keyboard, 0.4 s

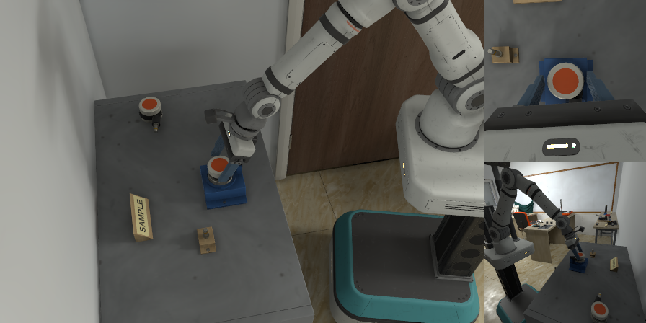R -55 1006 798, -43 90 -10, -25 -1 97, 71. Base. Camera 1094, 0 78 63, 100 0 0

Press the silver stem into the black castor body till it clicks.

> a5 r31 s34 q2 l1
